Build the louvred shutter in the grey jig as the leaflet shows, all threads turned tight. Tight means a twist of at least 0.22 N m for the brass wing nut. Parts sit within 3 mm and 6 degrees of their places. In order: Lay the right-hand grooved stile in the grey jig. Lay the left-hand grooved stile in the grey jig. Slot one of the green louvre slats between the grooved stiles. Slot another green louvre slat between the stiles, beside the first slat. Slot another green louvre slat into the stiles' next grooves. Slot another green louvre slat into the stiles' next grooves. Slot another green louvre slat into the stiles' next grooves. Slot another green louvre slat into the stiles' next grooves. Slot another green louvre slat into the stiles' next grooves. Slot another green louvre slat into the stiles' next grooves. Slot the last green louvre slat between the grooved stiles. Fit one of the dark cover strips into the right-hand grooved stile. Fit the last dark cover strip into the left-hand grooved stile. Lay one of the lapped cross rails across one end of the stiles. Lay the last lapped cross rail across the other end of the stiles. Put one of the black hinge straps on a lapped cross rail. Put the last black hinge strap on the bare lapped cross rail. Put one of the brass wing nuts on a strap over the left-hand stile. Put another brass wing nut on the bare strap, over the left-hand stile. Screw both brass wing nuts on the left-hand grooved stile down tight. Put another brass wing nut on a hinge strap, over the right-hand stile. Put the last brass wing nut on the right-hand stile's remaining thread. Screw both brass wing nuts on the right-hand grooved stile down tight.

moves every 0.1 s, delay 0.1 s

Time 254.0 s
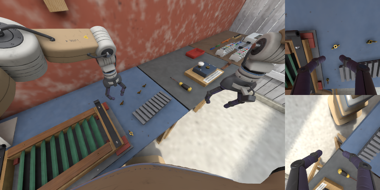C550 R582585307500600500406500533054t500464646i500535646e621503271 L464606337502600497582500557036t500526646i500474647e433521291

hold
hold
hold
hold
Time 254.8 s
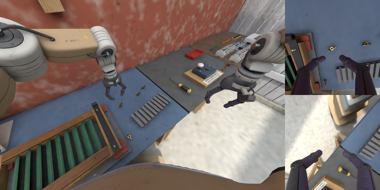C550 R583585308500600500406500533054t500464646i500535646e622503273 L464606337502600497582500557036t500526646i500474647e434521293

hold
hold
hold
L499500498500487500500t500494500i500510500
L498500497500473500500e496503501
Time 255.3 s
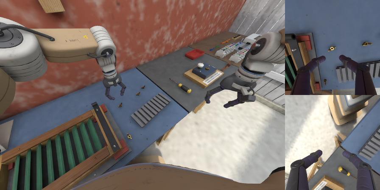C550 R583585308500600500406500533054t500464646i500535646e622503273 L464606337502600497582500557036t500526646i500474647e434521293

L498501497500464500500t500494500i500505500
L498501497500461500500t500494500i500505500e496500500
L498502497500459501500t500494498i500507498
L498501497500459501500t500499500i500501500e497500500
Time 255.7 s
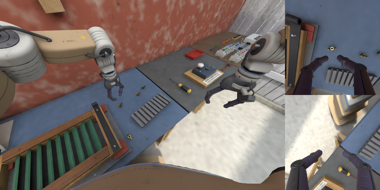C550 R583585308500600500406500533054t500464646i500535646e622503273 L464607337504600498543500590020t500518646i500482647e431522294

L499501497500459500500t500499500i500501500
L499501497500459500500e497501500
L498502497500458500500
L498501497500459501500e499501500
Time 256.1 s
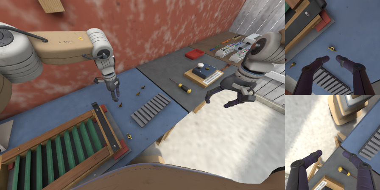C550 R583585308500600500406500533054t500464646i500535646e622503273 L464607336503600500493500600016t500517646i500484646e430522294

L498501497500459501500
L499501497500459500500e504502501
L499502497500459500500e504499500
L499501497499459500500
